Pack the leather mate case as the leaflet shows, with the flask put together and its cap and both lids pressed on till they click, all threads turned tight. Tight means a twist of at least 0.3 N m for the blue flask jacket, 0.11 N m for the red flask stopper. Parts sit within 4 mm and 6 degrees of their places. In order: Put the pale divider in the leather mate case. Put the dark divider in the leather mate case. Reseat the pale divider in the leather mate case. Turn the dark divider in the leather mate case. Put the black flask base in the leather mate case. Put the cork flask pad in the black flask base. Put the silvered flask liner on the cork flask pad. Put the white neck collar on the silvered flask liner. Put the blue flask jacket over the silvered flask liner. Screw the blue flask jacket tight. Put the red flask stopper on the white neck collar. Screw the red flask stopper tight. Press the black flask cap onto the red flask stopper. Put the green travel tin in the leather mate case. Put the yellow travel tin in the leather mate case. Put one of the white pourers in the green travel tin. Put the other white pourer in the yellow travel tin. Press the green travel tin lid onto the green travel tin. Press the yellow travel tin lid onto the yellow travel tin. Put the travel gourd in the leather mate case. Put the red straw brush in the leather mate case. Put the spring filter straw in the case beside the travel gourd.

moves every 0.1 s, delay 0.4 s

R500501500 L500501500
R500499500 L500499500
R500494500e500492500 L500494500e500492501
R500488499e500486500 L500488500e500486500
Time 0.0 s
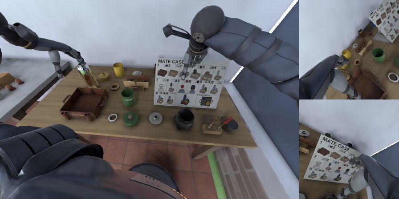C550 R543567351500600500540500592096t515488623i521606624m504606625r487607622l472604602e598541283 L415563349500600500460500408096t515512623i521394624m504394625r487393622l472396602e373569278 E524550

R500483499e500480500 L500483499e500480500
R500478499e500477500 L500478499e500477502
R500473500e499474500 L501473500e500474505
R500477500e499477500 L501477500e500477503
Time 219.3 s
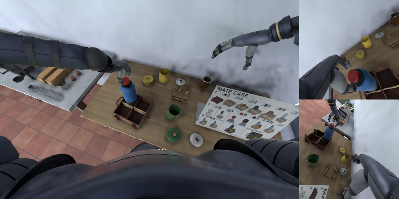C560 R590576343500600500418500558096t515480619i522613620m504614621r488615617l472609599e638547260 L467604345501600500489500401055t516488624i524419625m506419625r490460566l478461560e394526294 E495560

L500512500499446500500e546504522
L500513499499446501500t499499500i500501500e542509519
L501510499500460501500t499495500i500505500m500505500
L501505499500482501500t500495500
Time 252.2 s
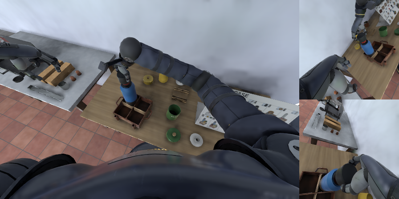C560 R467599345500600500438500579060t515508624i524584625m506583625r490543556l478541551e557583319 L396576326501600500429501430056t515489625i524418625m506418625r490460566l479460559e362547236 E495560

R498513502497500497500
R500508500t503534494i498481497m501483496
R502504498
R503502497
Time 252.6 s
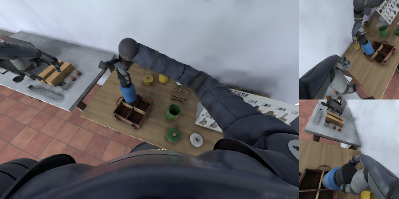C560 R466605346505600492438509578060t515508624i524584625m506583625r490543556l478541551e555584319 L396576326501600500429501430056t515489625i524418625m506418625r490460566l479460559e362547236 E495560

R503502496503500502500
R503502496505500504500
R503503496506500505500
R503503497506500505500
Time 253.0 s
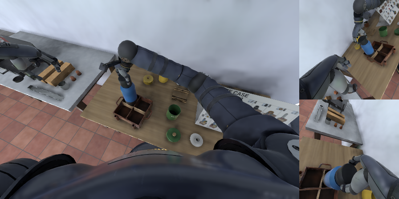C560 R467608346507599490438512578060t515508624i524583625m507583625r490543556l478541551e554584318 L396576326501600500429501430056t515489625i524418625m506418625r490460566l479460559e362547236 E495560

R501503498
R500502500
R499501500500500500500
hold
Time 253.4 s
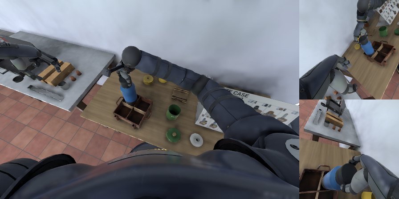C560 R467609345501600498438502578060t515508624i524583625m507583625r490543556l478541551e558587317 L396576326501600500429501430056t515489625i524418625m506418625r490460566l479460559e362547236 E495560

hold
hold
R500506500
R500511500
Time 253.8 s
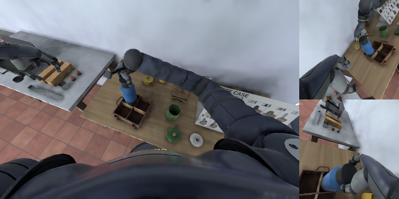C560 R467609345499600500438500579060t515508624i524583625m507583625r490543556l478541551e559588316 L396576326501600500429501430056t515489625i524418625m506418625r490460566l479460559e363547236 E495560

R500515499
R501519499
Ri499483498m499484497
hold
